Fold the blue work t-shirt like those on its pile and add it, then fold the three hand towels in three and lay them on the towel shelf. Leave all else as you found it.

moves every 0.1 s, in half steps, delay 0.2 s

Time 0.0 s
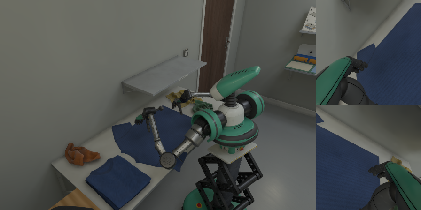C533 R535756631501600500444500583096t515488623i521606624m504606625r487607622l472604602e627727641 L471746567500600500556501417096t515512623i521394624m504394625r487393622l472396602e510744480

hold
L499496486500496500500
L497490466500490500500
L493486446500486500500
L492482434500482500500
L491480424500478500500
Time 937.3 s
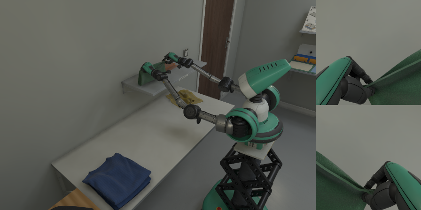C533 R509670691428552545456415527000t513533624i517550625m506545563r490543556l478542551e627700634 L470670644443552563535585461000t514465624i517448626m506455563r490457556l478459551e551702543

R517516486498500496500 L517514484498500498500
R517516488 L515516487498500496500
R515516489498500496500 L515516487496500496500
R515516489 L515516487
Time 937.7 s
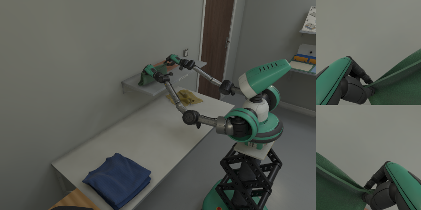C533 R512674688429554544454416529000t513533624i517550625m506545563r490543556l478542551e630708636 L473673641443554562536584460000t514465624i517448626m506455563r490457556l478459551e549710539

R515514489498500496500 L513514487498502498500
R515512489 L513514489498502498500
R513512489498500496500 L513512489498500498500
R513512491 L511512489498500498500
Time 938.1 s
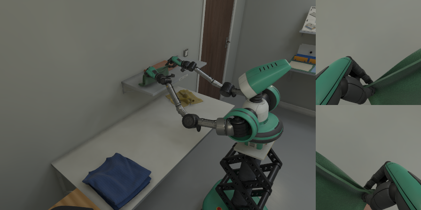C533 R516677685430557544452418530000t513533624i517550625m506545563r490543556l478542551e633714638 L477677639445556561538583458000t514465624i517448626m506455563r490457556l478459551e549715536

R511510491 L511510489498500498500
R509510493500500498500 L509508491498500498500
R506506495 L506504495
L502502498
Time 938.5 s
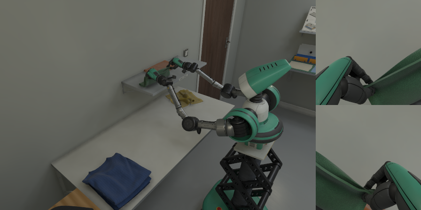C533 R518680683431558543451419531000t513533624i517550625m506545563r490543556l478542551e634716639 L479680637445558560539582457000t514465624i517448626m506455563r490457556l478459551e548718534

hold
hold
R504500498 L504502496498500498500
R507504493498498498500 L505504493
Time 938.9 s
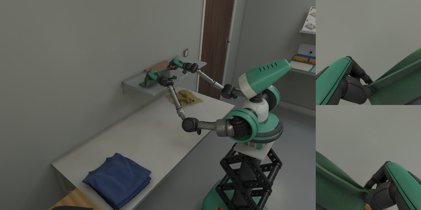C533 R519681683431559543450419531000t513533624i517550625m506545563r490543556l478542551e635717639 L480681636446558560539581457000t514465624i517448626m506455563r490457556l478459551e548719534

R511508493 L507508493
R513510491498500496500e513508509 L509510491498500498500
R513514491 L511514491
R513514491498500496500 L511514491498500498500
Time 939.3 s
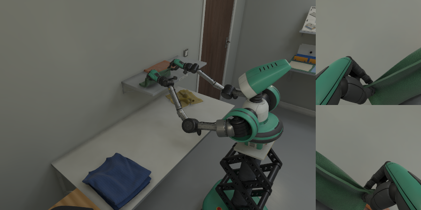C533 R520682682432560542449420532000t513533624i517549625m506545563r490543556l478542551e636719639 L481682635446560560540580456000t514465624i517448626m506455563r490457556l478459551e548720533

R513514489 L511514491498500498500e497508484
R515514489498500496500 L511516489496500496500e497508484
R515518489498500496500 L513518489496500496500
R513518489498500496500 L513520489496500496500
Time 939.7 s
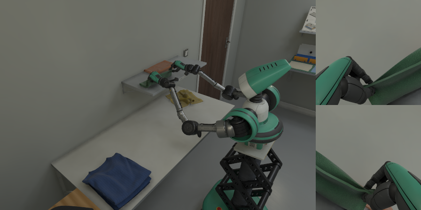C533 R523685679433562541447422533000t513532624i517549625m506545563r490543556l478542551e638721640 L483685633447562558541579454000t514465624i517448626m506455563r490457556l478459551e548723530

R513518491498500496500 L511518491
R513518491497500494500 L511518491498500496500
R513518491 L511518489496500496500
R513518491498500496500 L511518489496500496500
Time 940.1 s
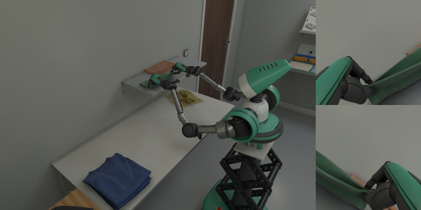C533 R525690677435565540445424534000t513532624i517549625m506545563r490543556l478542551e640724641 L485690631448564557543577452000t514465624i517448626m506455563r490457556l478459551e548726528

R511518491498500496500 L509518491496500496500
R509518491498500496500 L509516491
R509518493498500496500 L507516493496500496500
R509514493498500496500 L507516493
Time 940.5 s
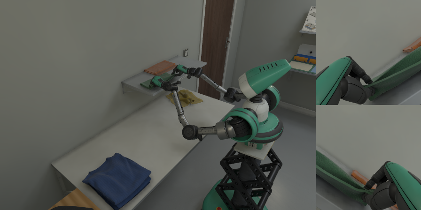C533 R528694675437567539443426535000t513532624i517549625m506545563r490543556l478542551e642727641 L488694629450567555545574450000t514465624i517448626m506455563r490457556l478459551e548728526

R508512495498500496500 L505512493498500498500
R506512497 L505512493498500498500
R504510498
hold
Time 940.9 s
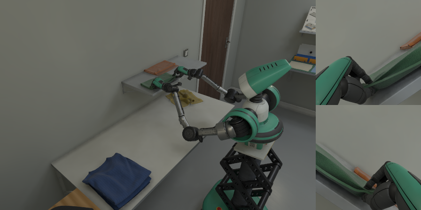C533 R529696674438569538442427537000t513532624i517549625m506545563r490543556l478542551e644729641 L489697628451569554546573449000t514465624i517448626m506455563r490457556l478459551e549730524

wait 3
Rt504526490i505474486m500500501l500500501 Lt503473489i505528486m500500501r500500501l500500501
R500502502t503513496i502491495m500499505r500500502l500500503 Lt502487495i502511494m500501505r500501504l501502502
Rt502498500i499512500m500501507r500498507l501498506 Lt501503499i499491499m500501509r500502508l501502505
R500500502t502493500i498518500m500499509r501498509l501498505 Lt501509500i498484500m500499508r500501505l501502507
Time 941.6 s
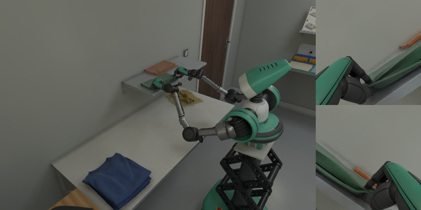C533 R530697673439569538442428537000t513532624i517549625m506545563r490543556l478542551e644730641 L490697628452569553547572449000t514466624i517448626m506455563r490457556l478458551e549730524

Rt502491501i498518500m500499507 Lt501511500i498484499m500500502l500501506
Rt501492501i498514500r500499503l500500502 Li498486499m500500502r500500502
Rt500493501i499505500r500500502l500500502 L502498500t500504501i500496500
Rt500493501i500499500 Lt500503501i500501501m500500502l500500501
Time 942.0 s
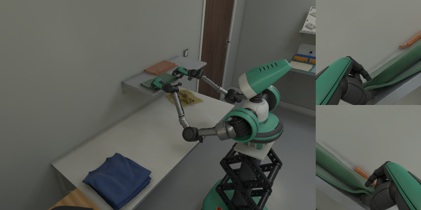C533 R530697674439569538441428537011t515529624i516566625m506544573r490540565l478540556e644730641 L489697628452569553547572449012t515472624i515435625m506455571r490459562l479461558e549730524

Ri500497500 Lm500500502r500500502
R500500498t500503500i501496500r500500499l501499501 L502500500
Rt500511498i501491498m500500497r500500497l501500499 L502498500
R502498498t501517496i502485496l501500497 L502496498m500500501r500501501
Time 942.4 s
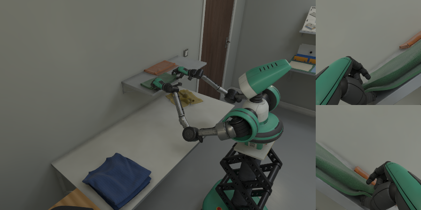C533 R530697674439569538441428537015t515527624i515570625m506543574r490540566l478540558e644730641 L490697628452569553547572449016t515474624i515430626m506456573r490459564l479461559e549730524

Rt501512497i501490497m500500497r500500497
R504494498t500504500i500497500m500500497r500500497l500500498 L502496498
Rt500500501i499501501m500500497r500500497l500500498 L502496498
R502496498t500499501i499502501m500500497r500500497l500500498 L502496498t500499500
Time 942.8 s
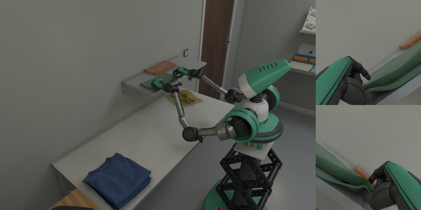C533 R530697674439569538441428537000t515538622i517560623m506543571r490540563l479540556e644730641 L490697627452570553547572449017t515475624i515431626m506456574r490460566l479461560e549730524

Rm500500497l500501498
Rm500501499r499501499l500501499 L502498500
R500498500m500501501r499501501l500500501
Rt500499500i500501500m500500502l500499502
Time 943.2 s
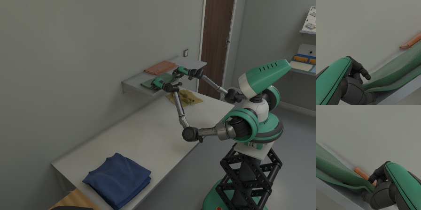C533 R530697673439569538441428537002t515536623i516563625m506543567r491540560l479540554e644730641 L490696627452569553547572449017t515475625i515431626m506456574r490460566l479461560e549730524

Rm500500503r500500502l500499503
Rt500499501m500500503r500500502
Rr500500502
Rm500500502r500500502l501500501
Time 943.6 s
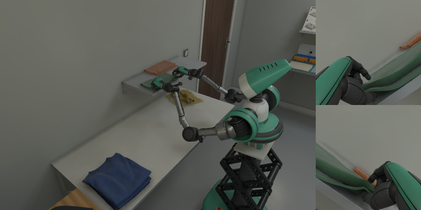C533 R530696673439569538441428537004t515535623i516565625m506543569r490541561l478540556e644730641 L490696627452569553547572449016t515475625i515431626m506456574r490460566l479461560e549730524

R504498498l501500501 L502498498
R507498493t500499500i499500501 L507498493
R511500491m500500501r500500501l500500501 L515500489
R515500489 L519500484
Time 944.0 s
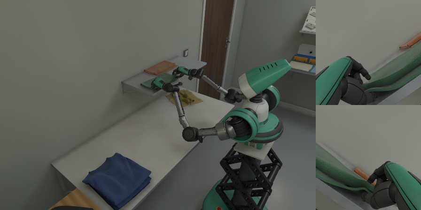C533 R531696673439569538441428537005t515534624i515565625m507543572r490541564l479540557e645730641 L491696627452569553547572449016t515475625i515431626m506456574r490460566l479461560e549730523

R517498486t500501500i500498500 L520498482
R519498484t500502500 L522498482
R520496482500500498500 L522498482
R520496482498500498500t500502500 L522496482498500498500
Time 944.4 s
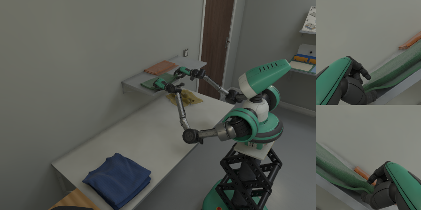C533 R534696670439569538441428537005t515534624i515565626m507543572r490541564l479539558e646731641 L494696624451569553547572449016t515475625i515431626m506456574r490460566l479461560e549732521

R520492482498500498500 L522492482
R522490482498500496500i500498500 L522490482498500498500
R522488482 L520488482498500498500
R521486484t500502499i500498499e509494509 L520486482498500498500
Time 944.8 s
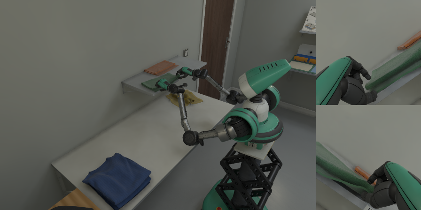C533 R538695667440570538441429537004t515535625i515564626m507543572r490541564l479539558e648733642 L499695620452570553547571448016t515475625i515431626m506456574r490460566l479461560e549734519

R517488486498500498500i500498499 L517488484498500498500
R515488487 L515490489
R511490489 L511490493498502498500
R506494495500500498500
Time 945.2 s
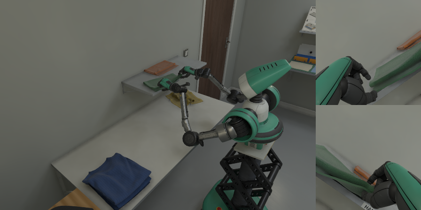C533 R542693664441572537439430538002t515536624i515563625m507543572r490541564l479539558e650732643 L503693616453571552548570447016t515475625i515431626m506456574r490460566l479461560e548734517

hold
R500500500
hold
hold
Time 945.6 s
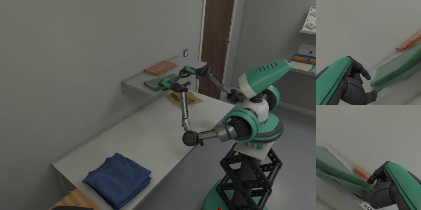C533 R543692663441572537439431538002t515536624i515563625m507543572r490541564l479539558e650732644 L504692616454572551548569446016t515475625i515431626m506456574r490460566l479461560e548733517

R498502500t500503500i500497500
R496504502t500508498i501493498m500500499r500500499l500500499
R494508505500500502500t501512497i502489497m500500497r500500497l500500498
R495510507i502489496l501501497
R493510507502500502500m500500497r500500497
R491508509m500500497r500500497l501501498
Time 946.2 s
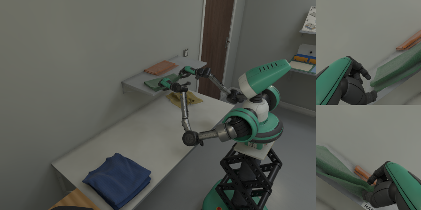C533 R542693663441572537439430538000t514539624i516560625m507544570r490541563l478540557e650732643 L504692616454572552548569446016t515475625i515431626m506456574r490460566l479461560e548733517

R489508509m500500497l500500498
R489506509500500502500m500500497r500501497l500500498
R489506509m500500497l500500498
R487506511502500502500m500500497r500501497l500501498
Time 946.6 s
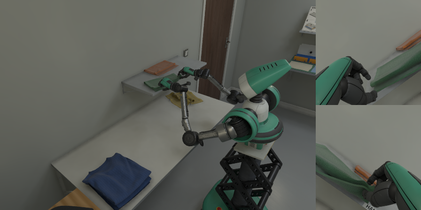C533 R540695665441571537440430538000t514539624i516560625m507544567r490541560l479541554e650733643 L504692616454572552548569446016t515475625i515431626m506456574r490460566l479461560e548733517

R487504511m500501498
R489502509t502509497m500501498r500501498l500501499
R489502509500500502500
R489502509
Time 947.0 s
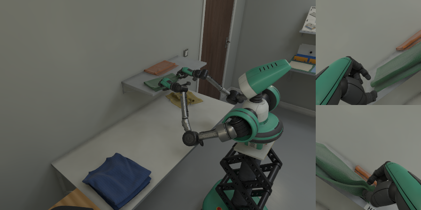C533 R538696667440570538440429537000t514539624i516560625m507544564r490542557l478541552e649733642 L504692616454572552548569446016t515475625i515431626m506456574r490460566l479461560e548733517

R491500509
R495500507
R496500502
hold
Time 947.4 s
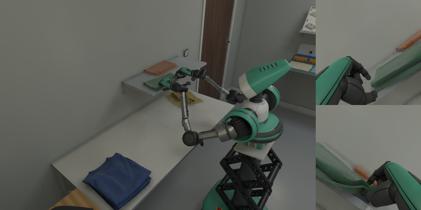C533 R535697669439570538441428537000t514540624i516560625m507545563r490542556l478542551e647732642 L504692616454572552548569446016t515475625i515431626m506456574r490460566l479461560e548733517

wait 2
Rt502506498i501493498m500500501r500500501
R502498500t501494500i500503500m500499505r500500503l501499503
Rt501481501i499514501m499499510r500498508l501497505
R500498500t501477501i499517501m499500507l500498504
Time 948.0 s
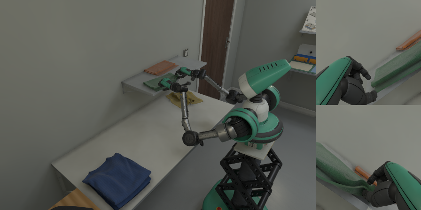C533 R535697669439570538441428537000t514538624i516561625m507544564r490542557l478541552e647732642 L504692616454572552548569446016t515475625i515431626m506456574r490460566l479461560e548733517

Rt500481500i499514500m500500503r500499503
Rt500491500m500500502r500500502l500500502
Ri500502500m500500503r500500502
Rm500500503
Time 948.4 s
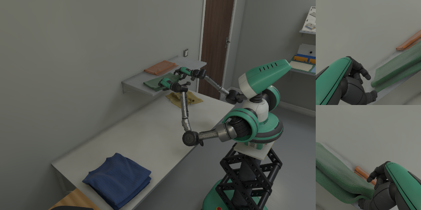C533 R535696669439570538441428537030t515516624i515578625m506544571r490541563l478539556e647732642 L504692616454572552548569446016t515475625i515431626m506456574r490460566l479461560e548733517

Rr500500502l500500502
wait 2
R502498500l501500501
R502496500
R502494500
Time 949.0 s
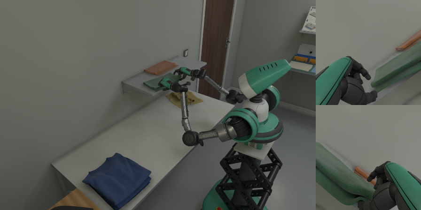C533 R535696669439570538441428537031t515515625i515579626m506544574r490540566l478539559e647732642 L504692616454572552548569446016t515475625i515431626m506456574r490460566l479461560e548733517

R500494500
R500494500
hold
R502496498
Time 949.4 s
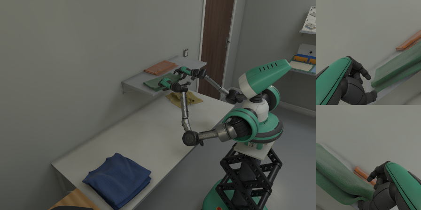C533 R535695669439570538441428537031t515515625i515579626m506544574r490540566l479539560e647731642 L504692616454572552548569446016t515475625i515431626m506456574r490460566l479461560e548733517

R502496498
hold
R500498500
hold
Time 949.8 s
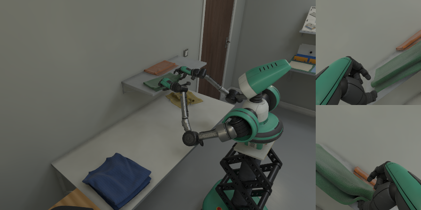C533 R535695669439570538441428537031t515515625i515579626m506544574r490540566l479539560e647731642 L504692616454572552548569446016t515475625i515431626m506456574r490460566l479461560e548733517

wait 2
R506498495 L496496504t500494500i500507500
R511498491 L491490511t500489500i501511500
R517498488 L487486517t500492498i501508498m500500499r500500499l500500499
R519498488 L486486521t500499500i500503500m500501500r499500500l501500500
R519498486 L482484524t500497500i500502500e496478518
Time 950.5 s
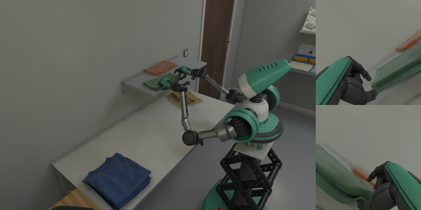C533 R536695668439570538441428537031t515515625i515579626m506544574r490540566l479539560e647731642 L503691617454572552548569446008t515470625i515437626m506456574r490460566l479461560e548732518

R517498486 L480486526t500493498i501508498m500500499r500500499l500499500e496476518
R517498486 L476488526t500499500i500502500m500499500r500499500
R515498489 L474494528t500498499i500503499
R513496491 L473498533t501491497i502509497m500500498r500500498l500500499
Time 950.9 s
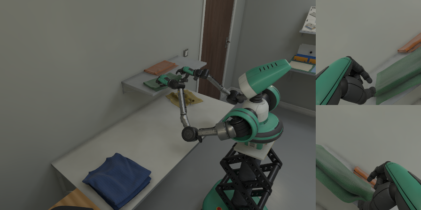C533 R540694666439570538441428537031t515515625i515579626m506544574r490540566l479539560e649733643 L499688622454572551548569446000t515464624i516443625m506457574r490460566l479461559e547728522

R513494493 L471498535500498500500t500501500i500499500m500500501r500500501l501501500
R513494493 L467500535498498498500t501495498i501506498m500500499r500500499l501500499
R511494493 L467502535t500502501i500499501m500500497r500500497l501500497
R510492495498500498500 L467502535t501494498i501507497m500500497r500500497l500500497
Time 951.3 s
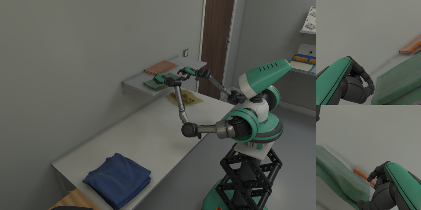C533 R543694664439570538441428537031t515515625i515579626m506544574r490540566l479539560e651734643 L493688629454573551549569446000t516460622i517448624m506456573r490460565l478461559e547724528

R508490497 L467502533500500500500t500493498i501507497m500500497r500500497l500500497
R506488497 L470504529500500498500t499503501i499497501m500500503r500500503l500500503
R504488500 L476504524t499504502i499493502m500501503r500499503l500500502
R500484504500500498500 L480506522500500500500i499494502m500501503
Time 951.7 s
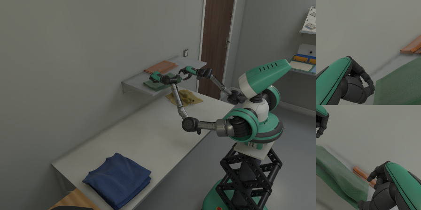C533 R545692663440571537440429538031t515515625i515579626m506544574r490540566l479539560e651733643 L486688636455574550549568445000t516460622i517449623m506456570r490460562l479461556e548718534

R499478506 L483510518m500500502r500500501l500500502
R495474510500500498500 L487514515
R491472513 L489514511
R491472513 L491512511
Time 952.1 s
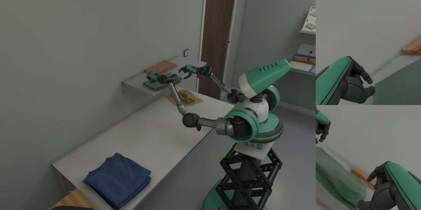C533 R545689664441571537440430538031t515515625i515579626m506544574r490540566l479539560e650731644 L482690641455574550550567445000t515464624i516443625m506457574r490459565l478461558e550713538

R493476511498500500500 L493512507
R497486506 L496506504
R498494502500500500500
hold
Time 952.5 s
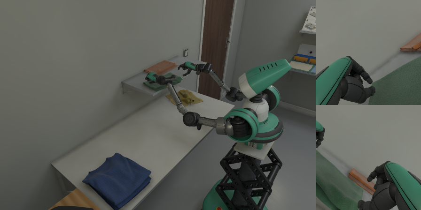C533 R543684666441572537439430538031t515515625i515579626m506544574r490540566l479539560e647727644 L480693643455574550550567445000t515464624i516443626m506456575r490460566l478461560e550713540

hold
R498500502t500503500i500497500
R495500507t500509500i500491500
R491500511t500512500i500487500
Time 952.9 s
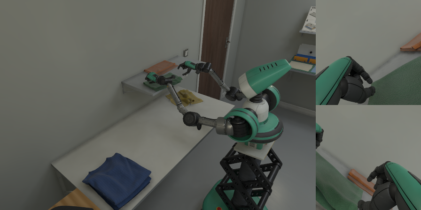C533 R543683666441572537439430538031t515515625i515579626m506544574r490540566l479539560e647726644 L480693643455574550550567445000t515464624i516443626m506456575r490460566l478461560e551713540

R487502513500500498500t500512500i500487500 L500500500
R483502518t500512500i501487500
R481502518t500510500i501493500
R482504520t500504500i501494500 L500500500
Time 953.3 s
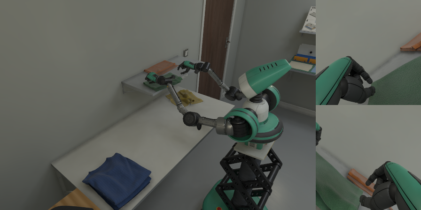C533 R541684669442572537438431538011t515528625i515565626m506544574r490540566l479539560e646725644 L479693643455574550550567445000t515464624i516443626m506456575r490460566l478461560e551713540

R480506522t500502499i500495499 L498500502
R478506524500500500500t500502500i500498500
R476508524t500502500
R476510524498500498500i500501500
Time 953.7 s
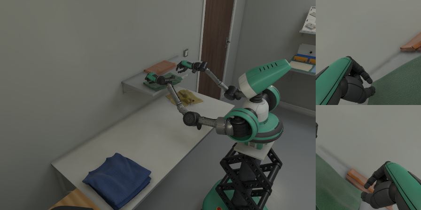C533 R536685674442573537438431538000t515535624i516556626m506544574r490540566l479539560e644723644 L479693644455574550550567445000t515464624i516443626m506456575r490460566l478461560e551712540

R476510522 L500500502
R476510524
R474512526 L500500502
R474516526500500500500 L500502502
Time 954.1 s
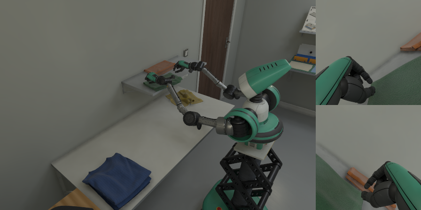C533 R531687679443574536438432539000t515536625i516557626m506544574r490540566l479539560e641721643 L479694644455574550550567445000t515464624i516443626m506456575r490460566l478461560e551712541

R476516522500500498500
R481516518 L500504500
R485518513 L500504500
R491522511500500500500 L500506500
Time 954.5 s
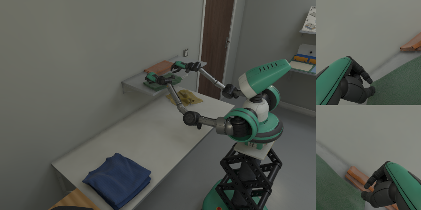C533 R525691684443574536437433539000t515536625i516557625m506544574r490540566l479539560e638718641 L479694644455574550550567445000t515464624i516443626m506456575r490460566l478461560e551712541

R493522507 L500508500
R496522504 L500512500
R496520502 L500512500
R498516502 L500510500
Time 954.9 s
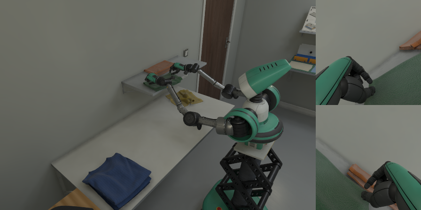C533 R524695686443574535437433539000t515536625i516557625m506544574r490540566l479539560e637718641 L479696645455574550550567445000t515464624i516443626m506456575r490460566l478461560e551713541

R498512500e507502505 L500510500
R500510502e507500505
Rt500496500
Lt501503501
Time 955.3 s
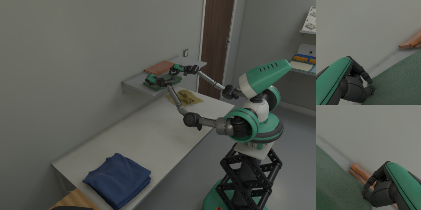C533 R523697686443574536437433539000t515540624i516557625m506544574r490540566l479539560e638720641 L479697644455574550550567445000t515462624i516443626m506456575r490460566l478461560e551714541

Rt499494501
Rt499493502 Lt501504501
R494504503 L496502500
R490504503t499492502 L494502501t501505501
R486506505t499492502 L492502501t500506502
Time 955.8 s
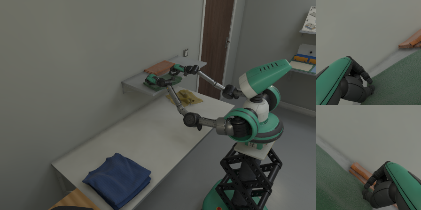C533 R524697686443574536437433539000t516540623i516557625m506544574r490540566l479539560e638720641 L479697644455574550550567445000t515461624i516443626m506456575r490460566l478461560e551714540

R482506506 L490504501
R481508508t500493502 L486504499
R479508508t500493502 L484504499t499505501
R479508508t500493502 L484504499t498506501
